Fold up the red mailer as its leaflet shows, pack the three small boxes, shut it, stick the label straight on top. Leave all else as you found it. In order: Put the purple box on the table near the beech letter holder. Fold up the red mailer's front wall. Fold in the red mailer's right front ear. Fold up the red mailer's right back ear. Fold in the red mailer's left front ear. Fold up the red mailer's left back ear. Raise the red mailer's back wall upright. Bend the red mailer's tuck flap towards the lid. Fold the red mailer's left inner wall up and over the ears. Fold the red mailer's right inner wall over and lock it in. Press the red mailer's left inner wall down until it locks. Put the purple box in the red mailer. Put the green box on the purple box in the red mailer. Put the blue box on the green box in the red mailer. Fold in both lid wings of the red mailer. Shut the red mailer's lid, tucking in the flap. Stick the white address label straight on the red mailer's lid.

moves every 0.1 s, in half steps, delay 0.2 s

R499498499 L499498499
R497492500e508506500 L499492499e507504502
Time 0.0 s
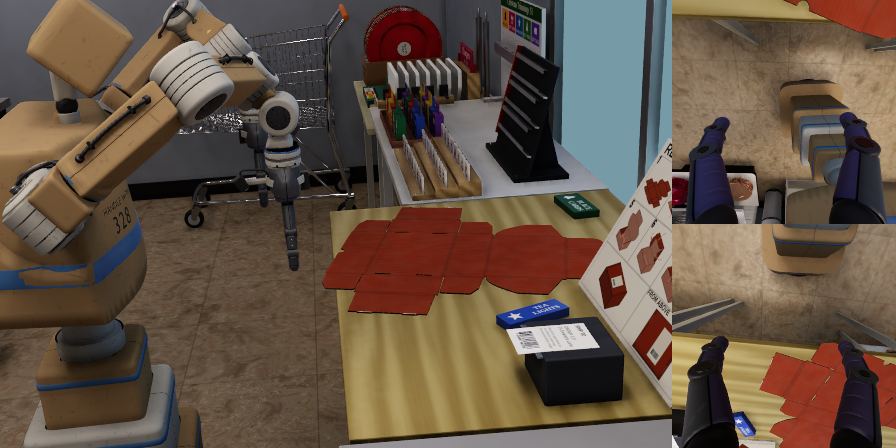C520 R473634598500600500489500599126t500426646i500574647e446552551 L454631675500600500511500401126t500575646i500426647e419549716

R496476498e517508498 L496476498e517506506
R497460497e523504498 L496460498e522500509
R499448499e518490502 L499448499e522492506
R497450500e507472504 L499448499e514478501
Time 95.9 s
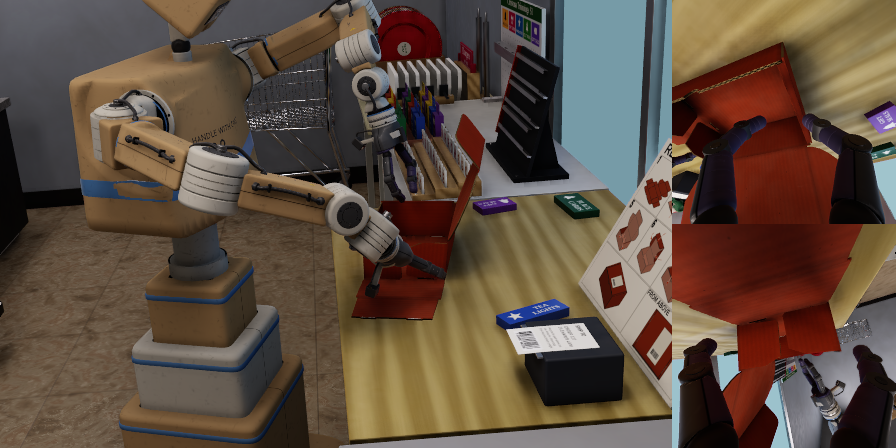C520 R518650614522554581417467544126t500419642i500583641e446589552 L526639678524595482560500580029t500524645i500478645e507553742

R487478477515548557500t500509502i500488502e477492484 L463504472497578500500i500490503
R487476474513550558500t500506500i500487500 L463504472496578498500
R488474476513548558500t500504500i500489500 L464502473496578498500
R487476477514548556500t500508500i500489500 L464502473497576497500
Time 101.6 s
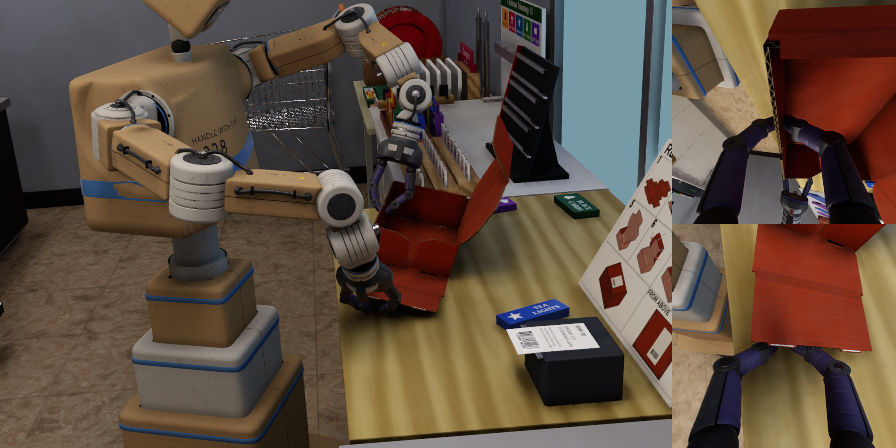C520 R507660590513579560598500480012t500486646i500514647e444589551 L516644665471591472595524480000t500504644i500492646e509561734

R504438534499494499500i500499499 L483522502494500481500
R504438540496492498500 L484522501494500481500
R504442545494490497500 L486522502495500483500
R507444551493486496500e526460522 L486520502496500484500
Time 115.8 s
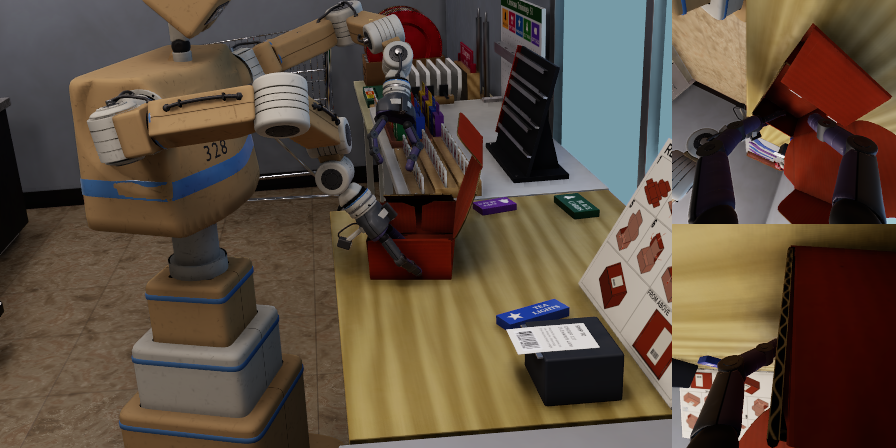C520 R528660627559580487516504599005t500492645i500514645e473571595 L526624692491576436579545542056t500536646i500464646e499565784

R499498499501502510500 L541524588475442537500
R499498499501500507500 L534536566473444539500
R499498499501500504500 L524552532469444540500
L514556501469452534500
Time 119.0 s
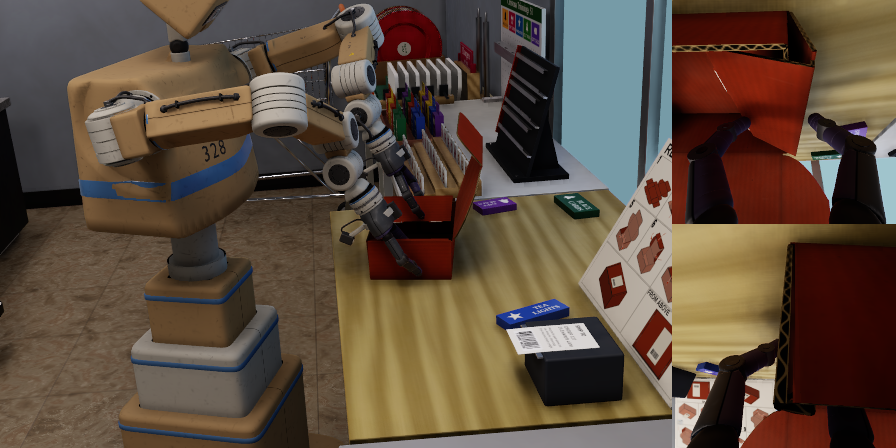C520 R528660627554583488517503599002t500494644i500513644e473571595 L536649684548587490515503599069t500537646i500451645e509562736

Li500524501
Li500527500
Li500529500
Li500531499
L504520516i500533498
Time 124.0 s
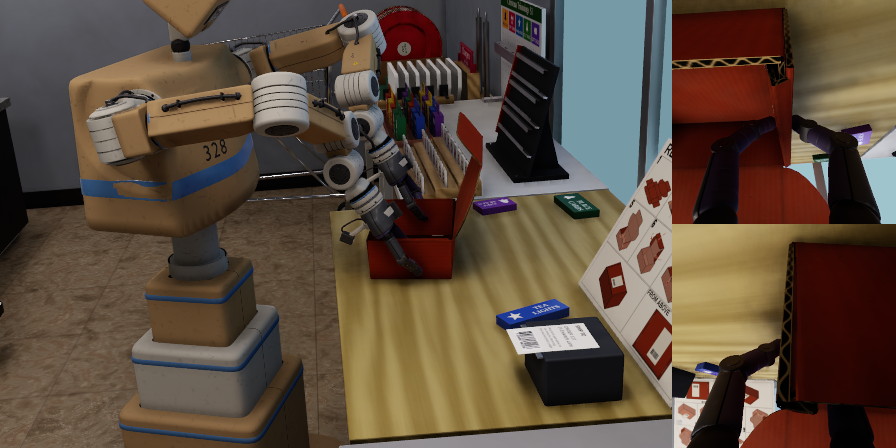C520 R529660627553584488517504599002t500494644i500513644e473571595 L537655685549587492516499599004t500510642i500489642e510565734

L501514499497500494500t500487496i500512496
L501518499499500496500t500492498i500506498
L503522497499500496500t500496500i500503500
L504526499499500496500t500499501i500500501
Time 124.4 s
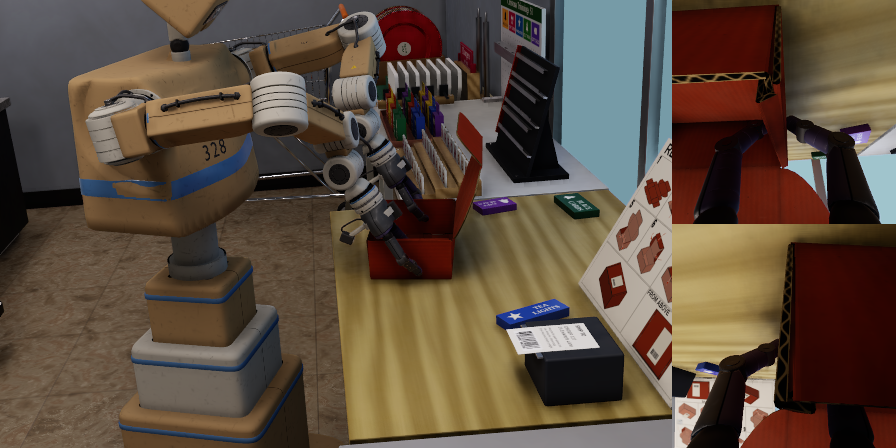C520 R528660627554584488517503599002t500494644i500513644e473571595 L538655685552585491516500599003t500508642i500488642e510566734

L506528497499500496500t500501502i500497502
L506532497500500497500t500503503i500496503
L503520497499500496500i500495502
L500510500499500496500t500502502
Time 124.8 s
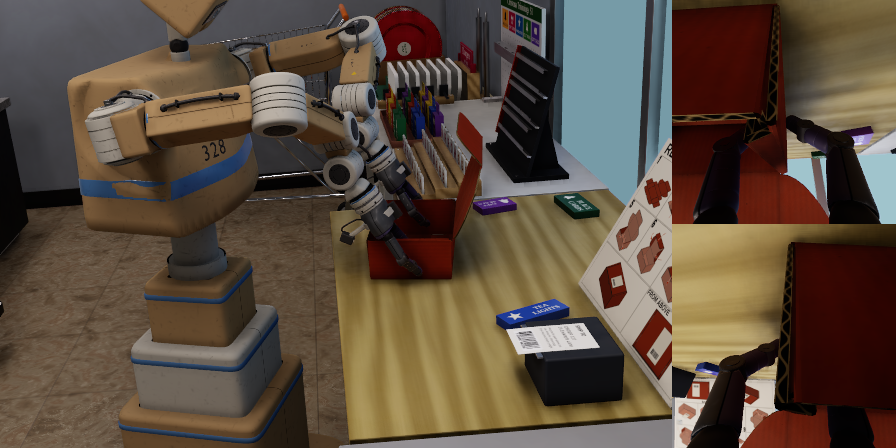C520 R529660627553584488517503599002t500494644i500513644e473571595 L539659685555583491516500599008t500510643i500485644e511569733

L499506501t500502501i500497501
Lt500501501
hold
Lt500507501i500501502
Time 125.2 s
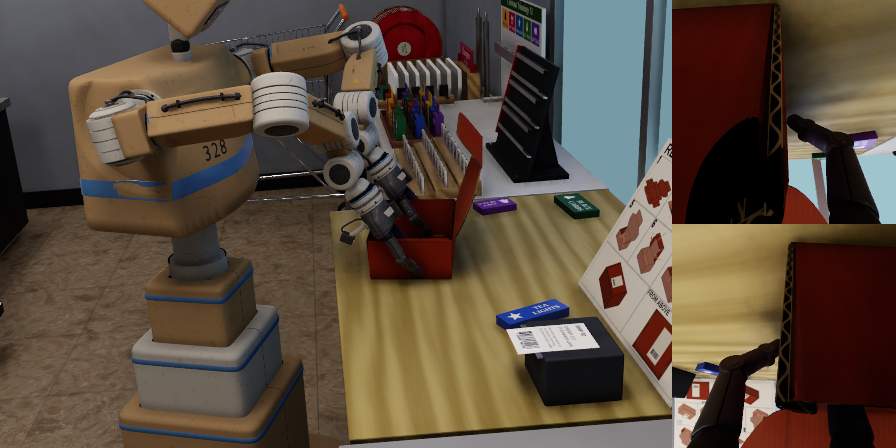C520 R529660627553584488517503599002t500494644i500513644e473571595 L539661685556582490516500599015t500512645i500480645e511571732

Li500502502
Lt500496500i500498501
L499498499500500497500t500495500
L499496499t500495500
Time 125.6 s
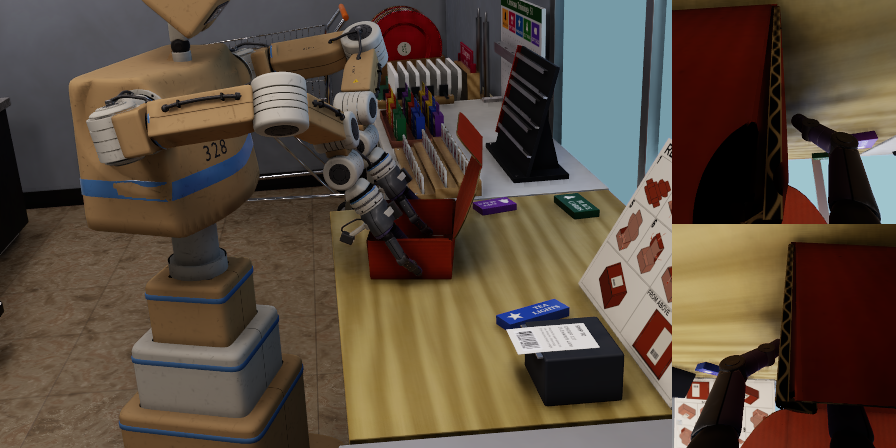C520 R529660627553584488517503599002t500494644i500513644e473571595 L539661685556582490516500599020t500517646i500480647e511571732

L497496497500500497500t500495500
L497496497500500494500
L496498498499500493500t500499499i500503499
L496498498497500491500t500488493i500522492
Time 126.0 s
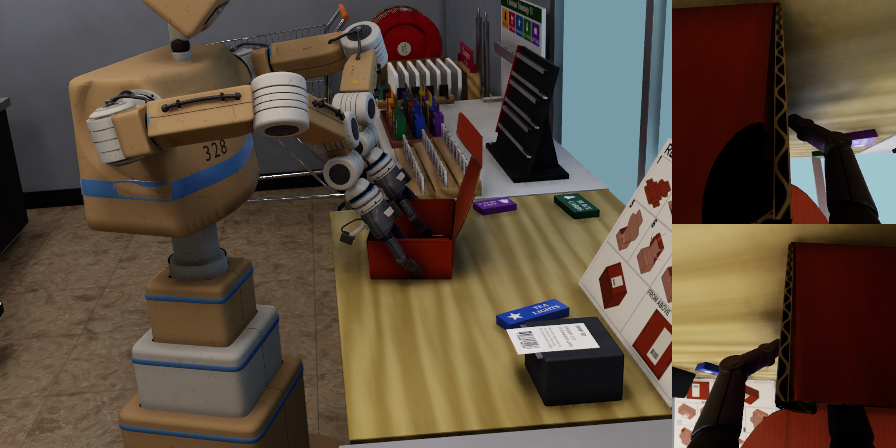C520 R529660627553584488517503599002t500494644i500513644e473571595 L539661685559580490516500599017t500511647i500477647e511571731

L497498500499500493500t500476485i500537481
L496498498500500494500t500470480i500542474
Lt500472482i500533479
Lt500472482i500534479
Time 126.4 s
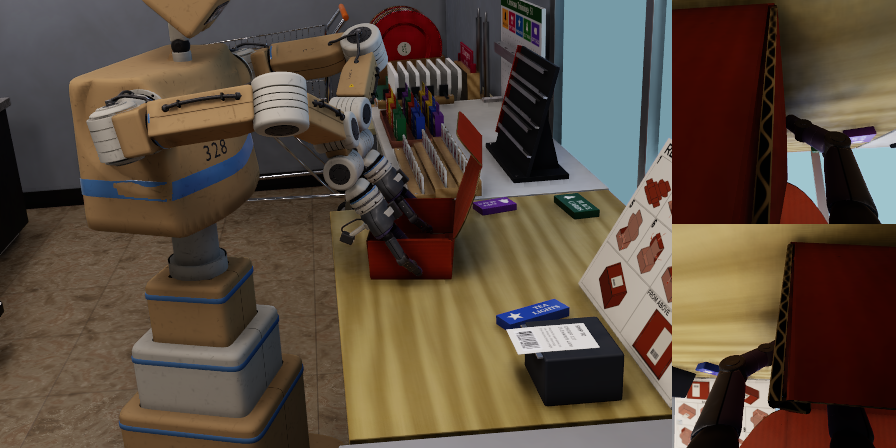C520 R529660627553584488517504599002t500494644i500513644e473571595 L539661685563577490516500599003t500507644i500488643e510572729

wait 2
L496496496497500497500t500475485i500531482
L494496497496500493500t500480489i500524488
L494498497493500487500t500485493i500517493
L494498497493500484500t500488495i500513495e495508477
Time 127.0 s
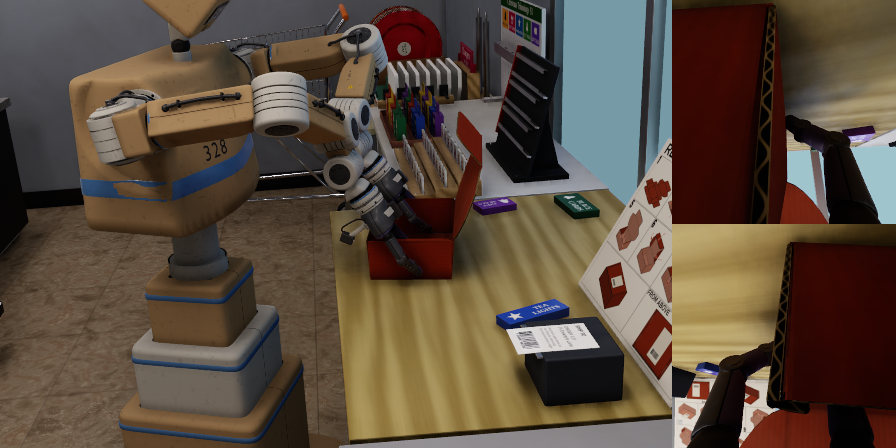C520 R529660627553584488517504599002t500494644i500513644e473571595 L539661685564576489516500599003t500507644i500488644e510572729

L496500496496500484500t500489495i500510496
L497500494502500485500t500490496i500508497
L497504494506500486500t500491496i500506498
L497506494508500488500t500492496i500505498e487512454
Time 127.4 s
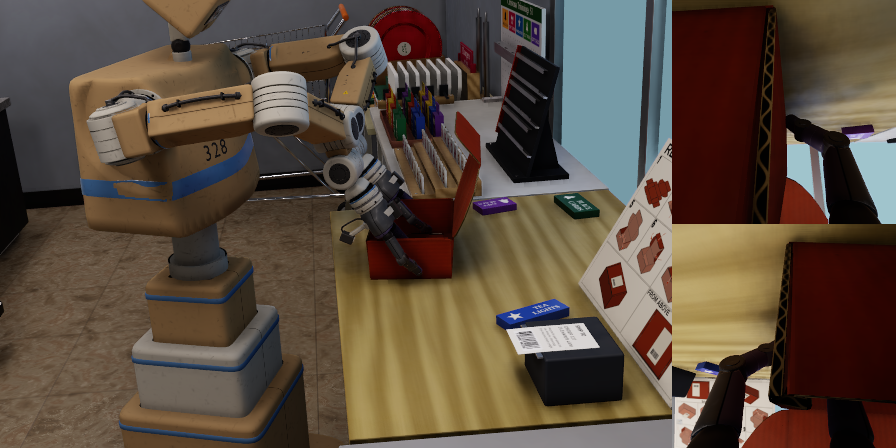C520 R528660627554584488517504599002t500494644i500513644e473571595 L539661685569572488516501599004t500508645i500487645e510573725

L497510494509498486500t500492497e479510443
L497512494509498483500t500493497i500507497e478516436
L497514494509498483500i500507497e481524438
L499516493509496483500t500494497
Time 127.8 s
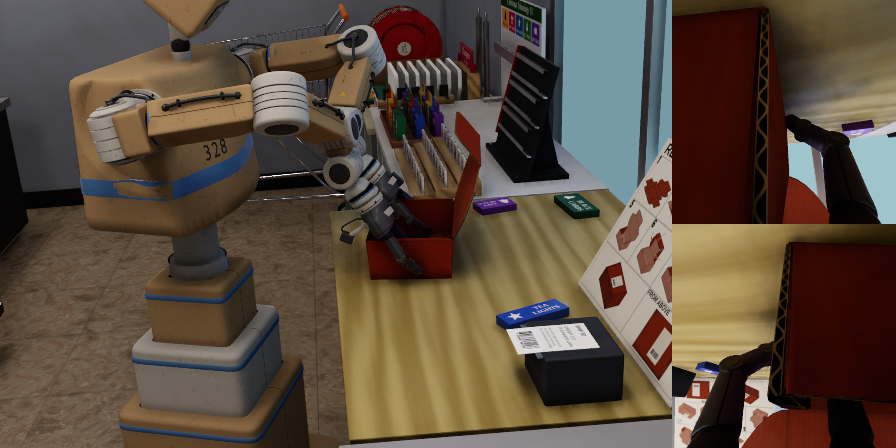C520 R528660627553584488517504599002t500494644i500513644e473571595 L539661685569572490518496598005t500508645i500486645e508571722

L499516493509494481500i500506497
L497518494508494482500i500506498
hold
hold
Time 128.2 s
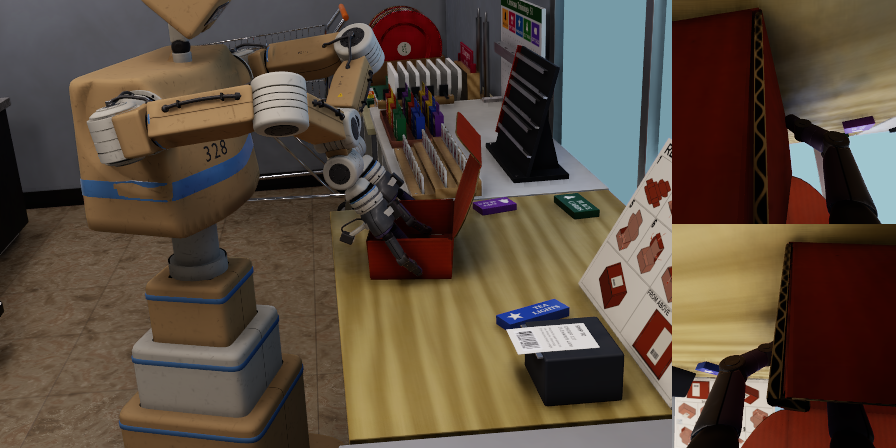C520 R528660627554584488517504599002t500494644i500513644e473571595 L539661685569572492520492598005t500508645i500486645e508570721

hold
R497502500499500499500t500524485i500465478 L497516494503492483500
R497502500497500494500t500519490i500472485 L497514494503492486500
R497502503495500488500t500514493i500478490 L500510497503490489500
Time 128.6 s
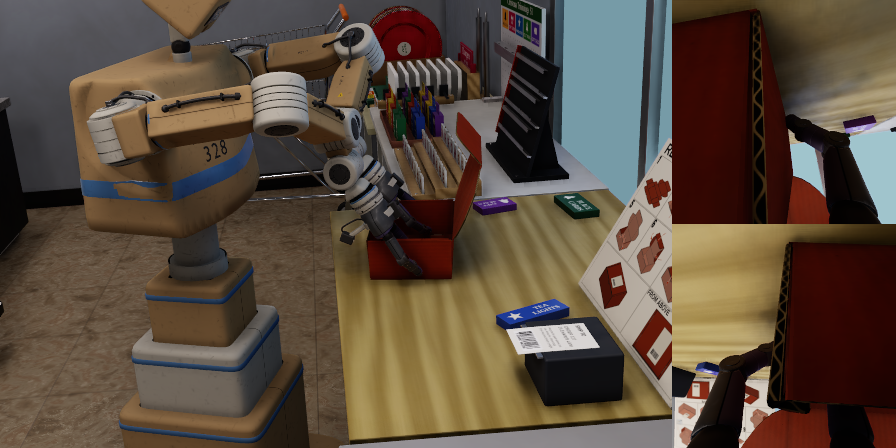C520 R529660626554583487517504598002t500494644i500513644e473571595 L538661685568573492521492598005t500508645i500486645e508570721

R494504503491498484500t500511495i500482493 L500506497502490493500
R496504501491498484500t500510495i500485494 L499502499500492497500t500494498
R496502501492500486500t500509496i500488495 L499498499499494499500
Rt500508496i500489496 L500496497500496500500t500493498i500507497
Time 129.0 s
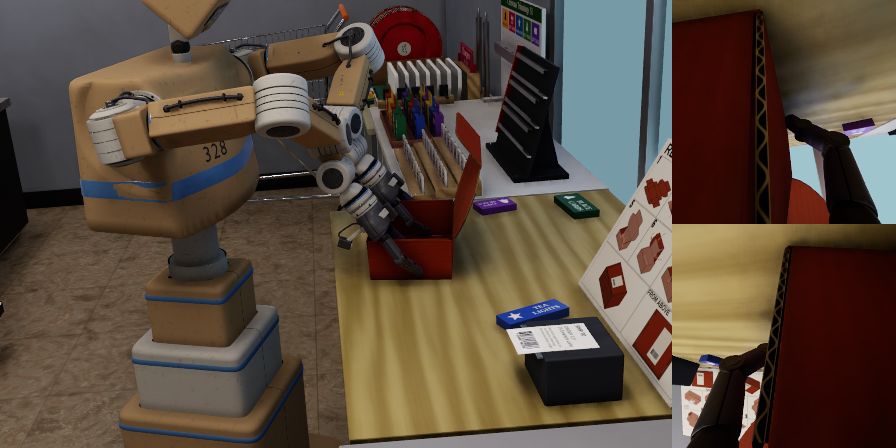C520 R528660627562577484516508598004t500493645i500513644e473572598 L538661685566575493518493598005t500508645i500486645e508570722

R497502500497500497500t500508497i500491497 L500494497500496500500
R497502500499500499500t500507497
Ri500492497
Ri500493498
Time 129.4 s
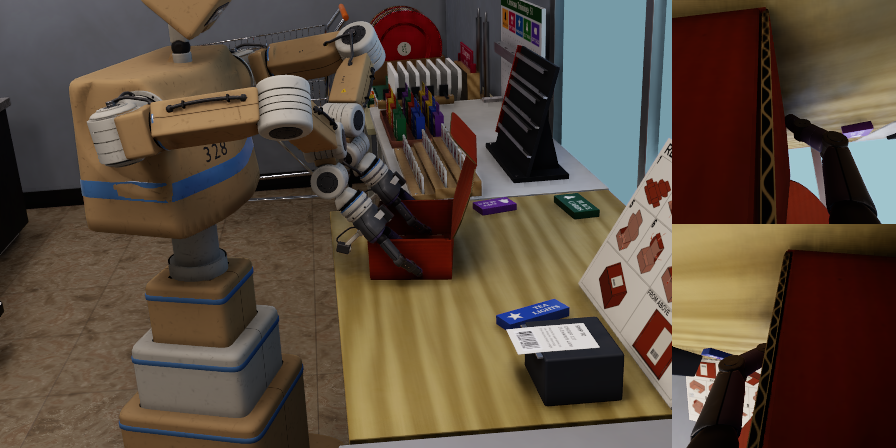C520 R528660627565573482517509598004t500492645i500513644e474573600 L538661685565575493516494598005t500507646i500486645e508570723

Rt500507497
hold
L497496497501500499500
R500502500 L496496498504498499500
R500502500500498500500 L496496498506498497500
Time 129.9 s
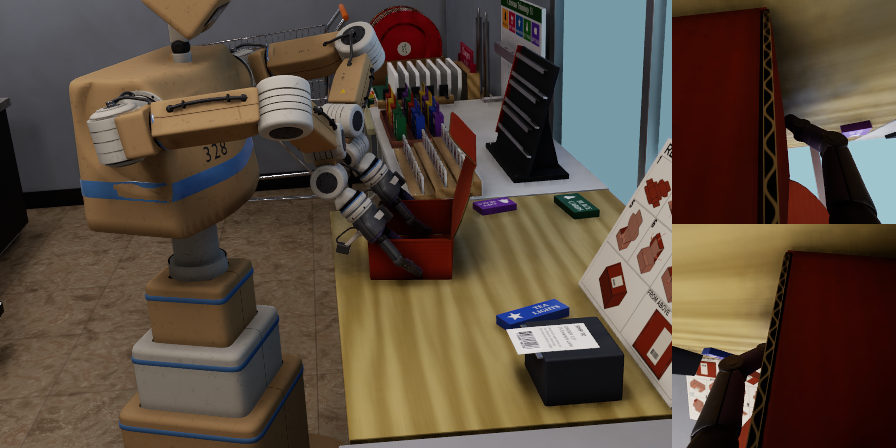C520 R528660627565573482517509598005t500492645i500513644e474573600 L538661685566575494516494598005t500507645i500485645e508570722

R501502499 L493498498509496497500
R503502500499498499500 L493500498507498496500e490502471
R503502500500498497500 L494500497506498495500i500510497e487498468
R500506500500498494500 L497502497502498493500e488500473
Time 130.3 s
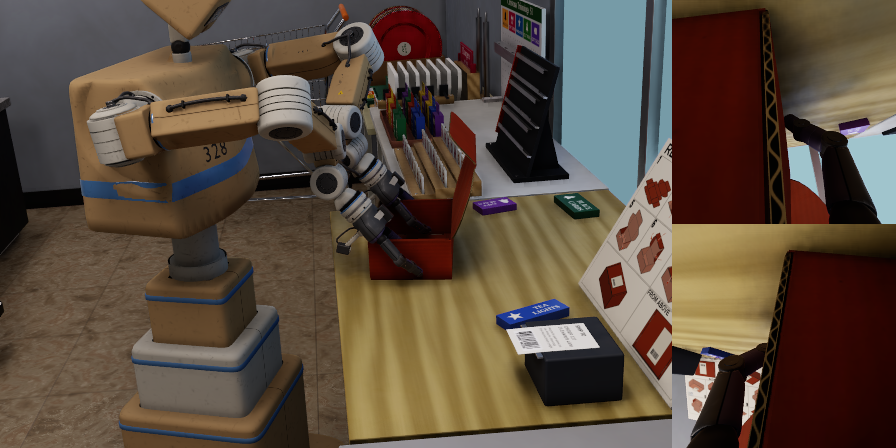C520 R529660627566573482516510598004t500492645i500513644e474573600 L538661685567575498515490598005t500507645i500485645e507570718

R500508500499498493500 L499504499500498492500e488504473
R500510500499498493500 L499508499502500490500
R500514500500498492500i500494499 L499510499500500489500
R499516499500498489500 L497514500501500486500
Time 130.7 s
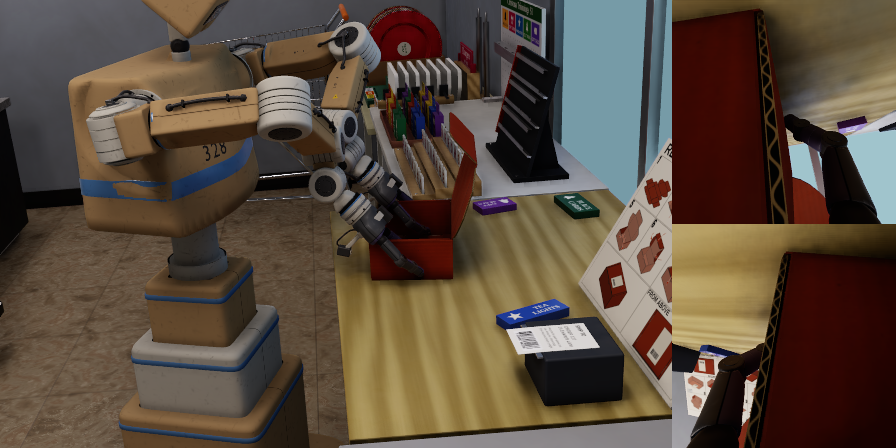C520 R529660627568571482515510598004t500492645i500513644e474574600 L538661685569573498515488598005t500507646i500485646e505569715

R497518500499498487500e502518511 L497516500499498484500
R499520499498498486500 L497518500501498483500
R499522499 L499520501
R499522499499498487500
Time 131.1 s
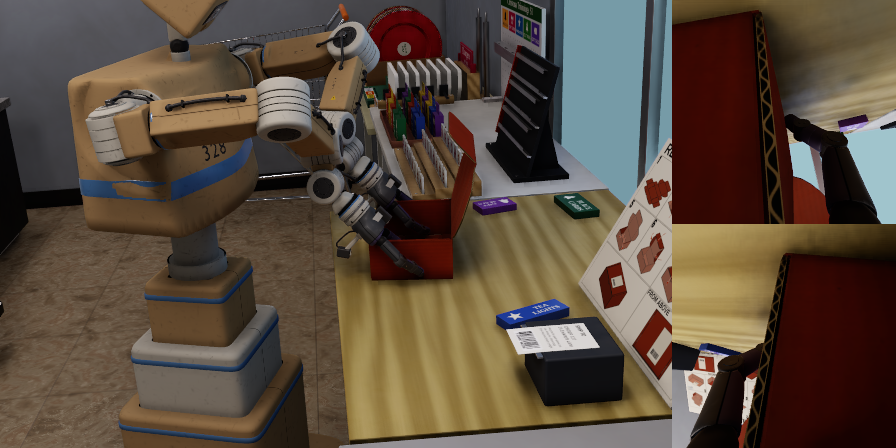C520 R529660627570569482515510598005t500491645i500512644e474574601 L538661685569572497516489598005t500507646i500486646e505569715

hold
hold
R499520499 L499516501502498485500
R499518499 L499514501502496487500
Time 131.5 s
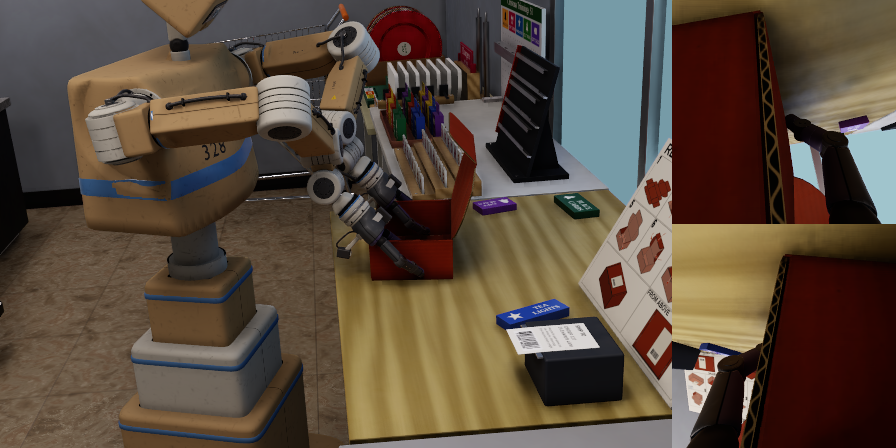C520 R529661627569570482515510598005t500491645i500512644e474574601 L537661685569572497516489598005t500508646i500486646e505569715

R499516499 L499508501502496493500
R499514499 L500502500504494499500
R499512499499498487500 L500498500504492502500
R499510499 L500494497504492502500
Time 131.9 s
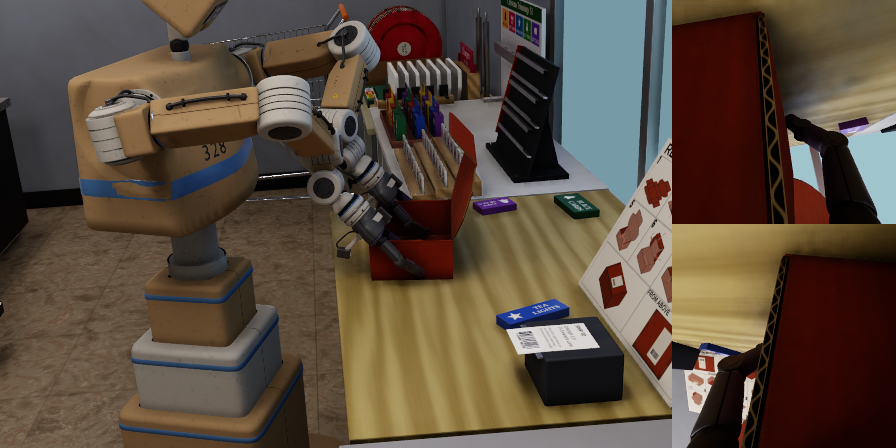C520 R529661627570570482515510598005t500491645i500513645e474574601 L537661685567575499515489598005t500507646i500486646e505568716

L500494497503492500500
R499508499 L499496499502492496500
L496502498500494494500
L497504500500498492500
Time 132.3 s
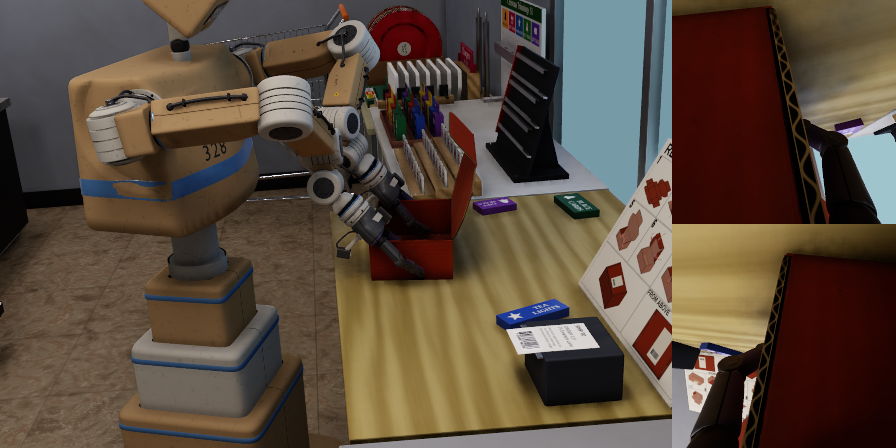C520 R529660627570569482515510598005t500491645i500513645e474574601 L537661685566575504510487599005t500507646i500486646e505568714

L497506500499500490500
L497508500500502489500
L497510500500502489500
L497514500498502489500
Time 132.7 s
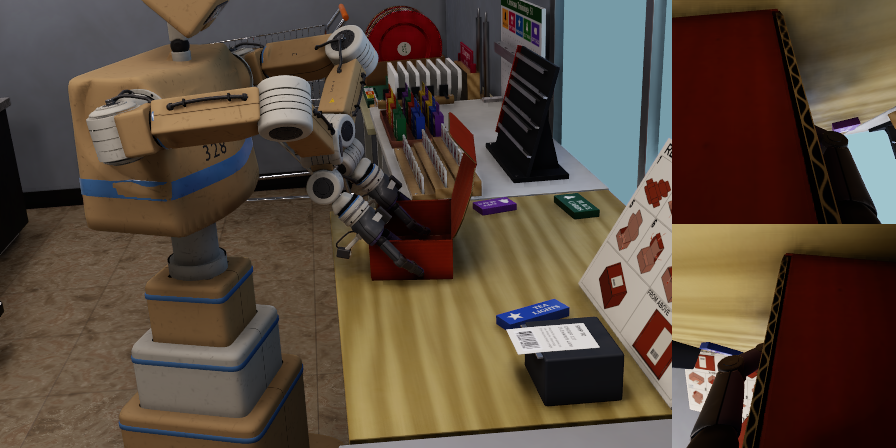C520 R529660627570569482515510598005t500491645i500513645e474574601 L537661685570571504508486599005t500508646i500486645e503570711

L497516500498502489500
L497518503499502487500
hold
hold
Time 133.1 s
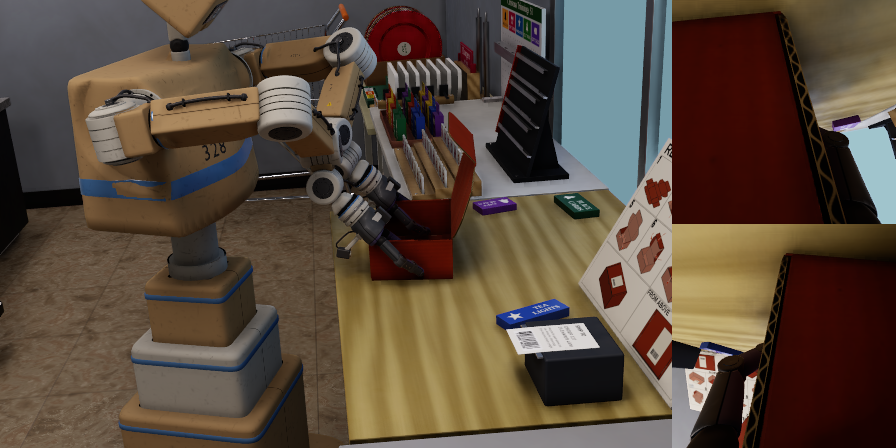C520 R529660627570569482515510598005t500491645i500513645e474574601 L537661684571570504508486599005t500509646i500487645e503571710

hold
Rt500505498i500496498 Lt500493497i500505498
R499508499500498489500t500502499i500498499 L497514503t500498499i500502499
R500504500t500499500i500501500 L499510501495504488500t500501500i500499500
R500498500503498492500t500497500i500503500 L500504503493506490500t500503500i500497500
R501486501507500499500t500495500i500505501 L500494503490506493500t500504499i500494500
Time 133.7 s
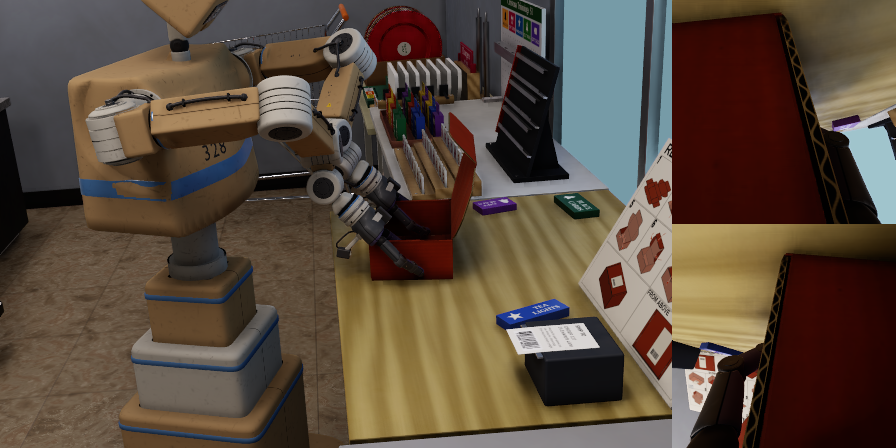C520 R529660627570569482515510598006t500491645i500513644e474574601 L537661684571570504508486599006t500510646i500487645e503571710

R501472501512500510500t500478500i500518501 L501482504487508498500t500520499i500483501e509476527
R499460501516500523500t500477501i500518502 L500468503487506512500t500527498i500481501
R494460503516500532500t500483500i500513501 L496458501488504528500t500521499i500487501
R494470503512500524500t500494500 L494460500492502535500t500506500i500493501
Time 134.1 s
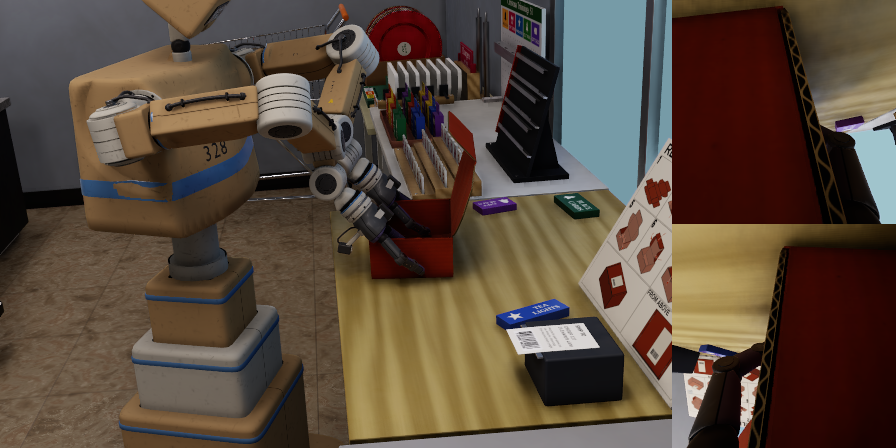C520 R529658627565575486515505599030t500477646i500523646e472569596 L538659684570572497512492599029t500523646i500477646e505566716

R494484503507498513500i500502500 L493470501496502531500t500498501
R496494501503500506500 L494484500498502518500i500499500
hold
R497498500500500500500 Lt500499500
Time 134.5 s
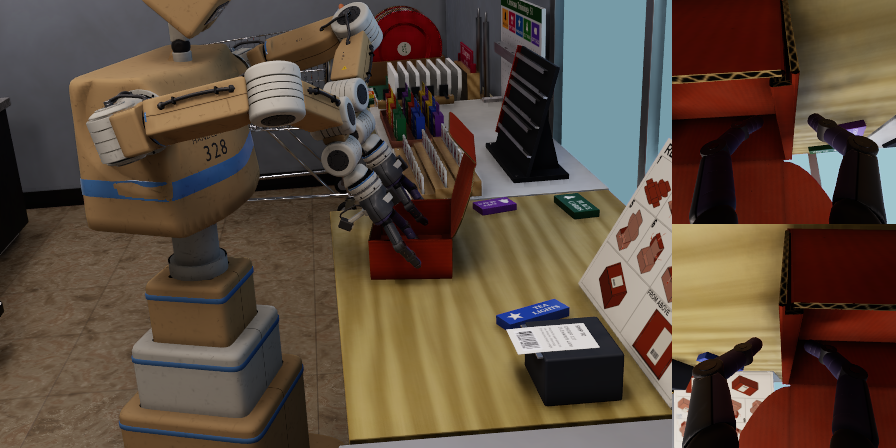C520 R528653627553584492515500599049t500466646i500532646e471565592 L536653684552585493514499599051t500535646i500467647e507558729

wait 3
L497498500
hold
hold
R494478503501500510500 L493478501501500510500
R490454504502496523500 L486456505503500521500
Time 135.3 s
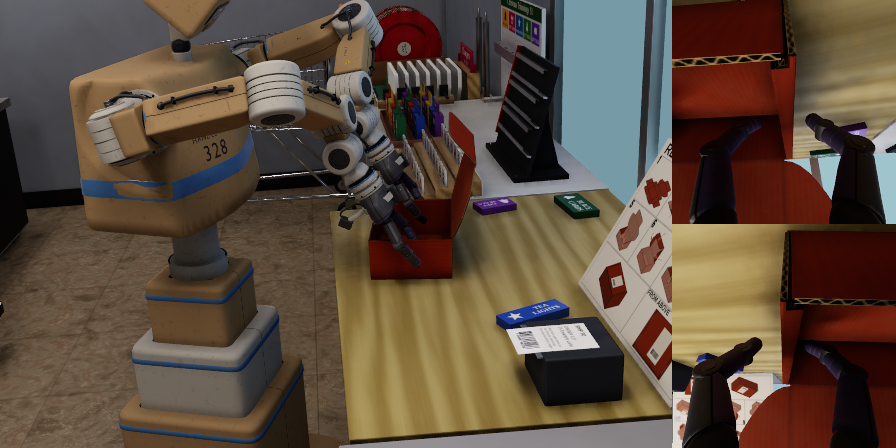C520 R528653627553584492515500599050t500466646i500532646e471565592 L536653684551586493514500599050t500534646i500467646e507558730

R483430502503486535500e484448501 L480430511504506534500
R476416498503474544500 L474418516507518543500
R472424491503456544500 L474424522508542544500
R472442485504442540500 L475442526507558540500
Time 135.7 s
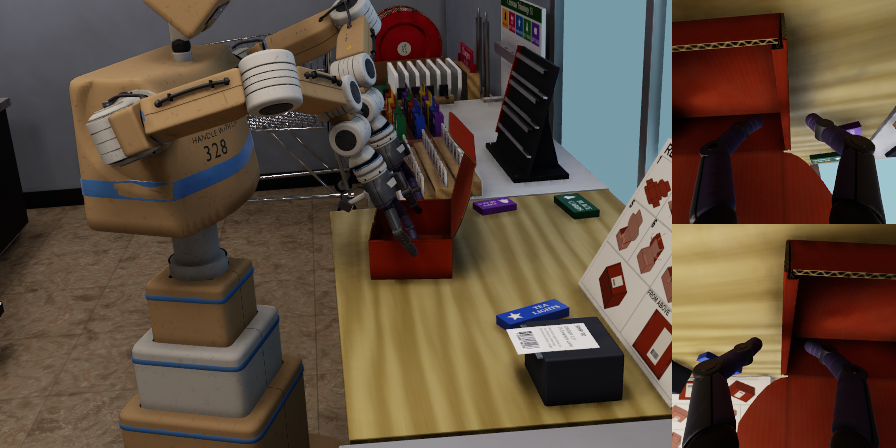C520 R526643628537593496508501600050t500466646i500532646e468556592 L533643686535593494517500599050t500534646i500467646e505550738

R477462484503444530500 L482460522503556530500e490480531
R483474488502460520500 L488474517502542520500
R490486493501478510500 L491486508501522510500
hold
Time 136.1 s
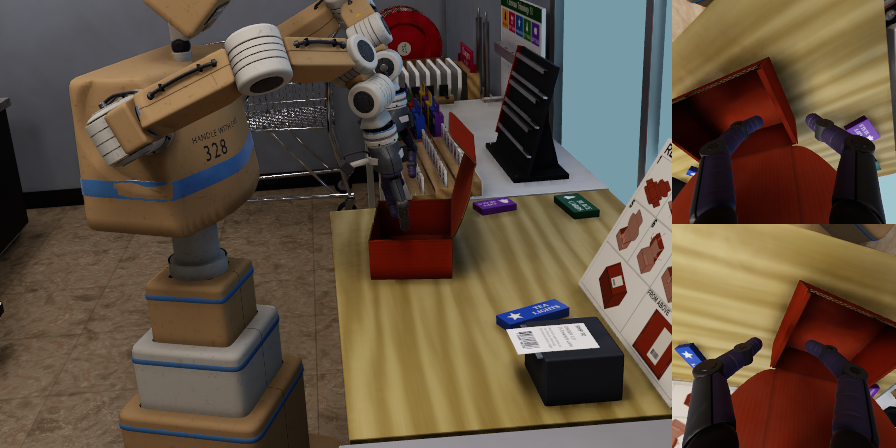C520 R520633625512599507472497596050t500466646i500532646e466550593 L528632690508599490550504586050t500534646i500467646e503545746

hold
hold
hold
hold
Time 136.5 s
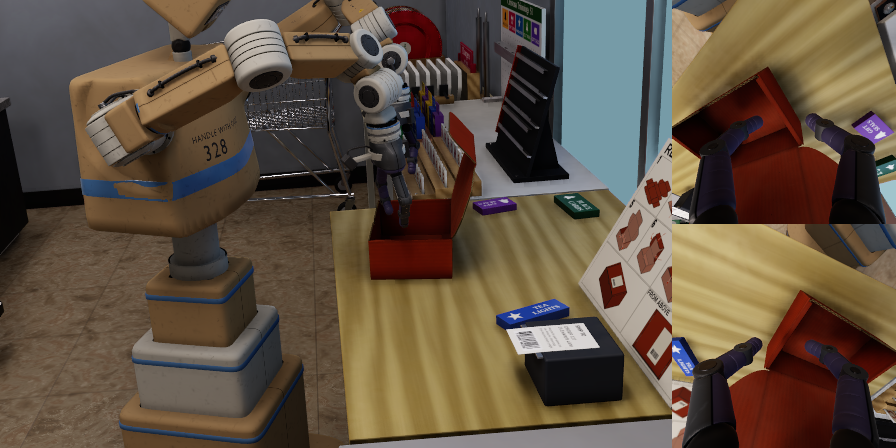C520 R520631625509599508466496594050t500466646i500532646e466550593 L528631691505599490555506583050t500534646i500467646e503545746

R496500498
hold
R496500498
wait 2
R491494481 L508500517500494497500t500506500i500494500
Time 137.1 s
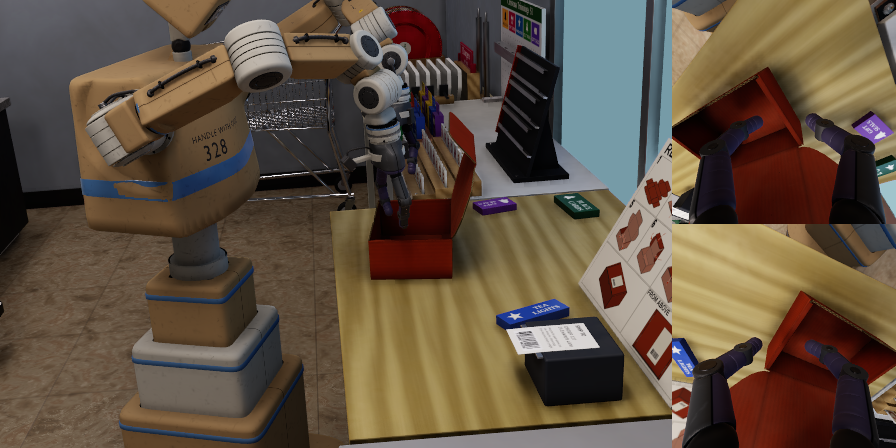C520 R520632625509599508466496594050t500466646i500532646e466550593 L528631691505599490555506583050t500534646i500467646e503545746

R484490460 L521502540500484492500t500517500i500483500
R481486447 L537506569501472486500
R481486444 L552510591501462483500i500488500
R486490461 L564512599499456482500
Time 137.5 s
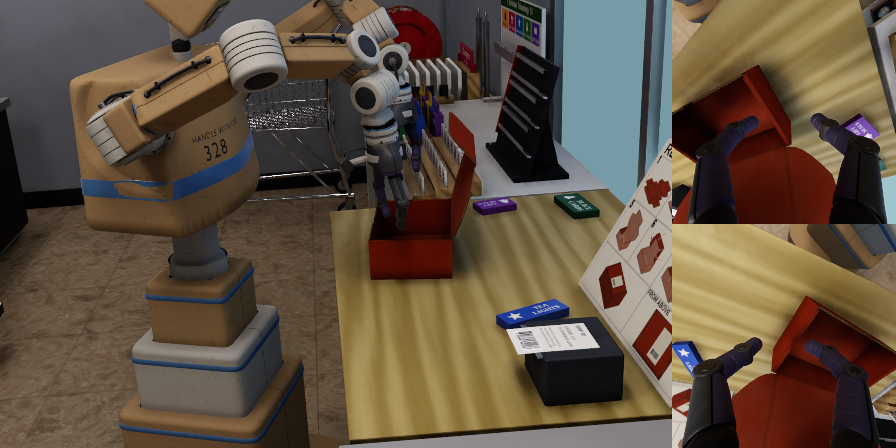C520 R517631618509599508466496594050t500466646i500532646e463549587 L533632698511599491546503589076t500547646i500455647e503546752

R492494483499500501500 L576512593499452479500e498516545
R496496496 L591506571501452477500
L609502552501452477500
L615508527501454477500
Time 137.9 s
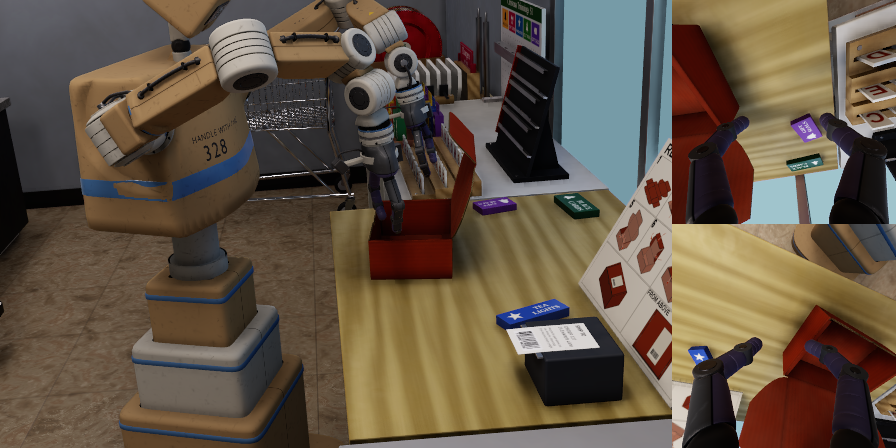C520 R516629613509599507466496594050t500466646i500532646e461548583 L549635717527596497515499599084t500550646i500450647e503549762

L612520508501456477500
L594540492501458477500
L564556481499466482500e531574430
L529556478499480487500e523570457
